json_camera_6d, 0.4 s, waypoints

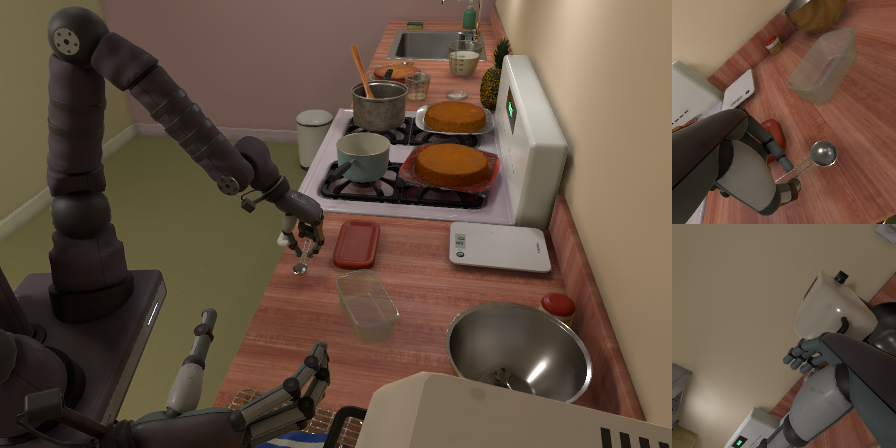R -80 119 526, 41 -62 67, 91 23 -35, 114, tips 15 -24 137, 21 109 141, 4 109 141, -13 110 136, -28 111 118. L -70 64 1129, 3 83 56, -99 -6 14, 1, tips 15 -30 139, 15 -53 140, 7 -38 66, -9 -36 58, -23 -35 52. Camera 721, -3 -83 -56
{"right": {"position": [-0.080, 0.119, 0.526], "rotation": [-0.059, -0.748, -0.661, 0.909, 0.233, -0.345], "gripper": 0.114, "thumb": [0.015, -0.024, 0.137], "index": [0.021, 0.109, 0.141], "middle": [0.004, 0.109, 0.141], "ring": [-0.013, 0.110, 0.136], "little": [-0.028, 0.111, 0.118]}, "left": {"position": [-0.070, 0.064, 1.129], "rotation": [-0.150, 0.558, -0.816, -0.988, -0.060, 0.140], "gripper": 0.001, "thumb": [0.015, -0.030, 0.139], "index": [0.015, -0.053, 0.140], "middle": [0.007, -0.038, 0.066], "ring": [-0.009, -0.036, 0.058], "little": [-0.023, -0.035, 0.052]}}

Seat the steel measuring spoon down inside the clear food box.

{"right": {"position": [-0.080, 0.119, 0.526], "rotation": [-0.060, -0.748, -0.661, 0.909, 0.233, -0.346], "gripper": 0.114, "thumb": [0.015, -0.024, 0.137], "index": [0.021, 0.109, 0.141], "middle": [0.004, 0.109, 0.141], "ring": [-0.013, 0.110, 0.136], "little": [-0.028, 0.111, 0.118]}, "left": {"position": [-0.038, 0.040, 1.062], "rotation": [0.091, 0.647, -0.757, -0.996, 0.051, -0.076], "gripper": 0.000, "thumb": [0.016, -0.037, 0.137], "index": [0.016, -0.046, 0.137], "middle": [0.007, -0.037, 0.066], "ring": [-0.009, -0.035, 0.058], "little": [-0.023, -0.035, 0.052]}}
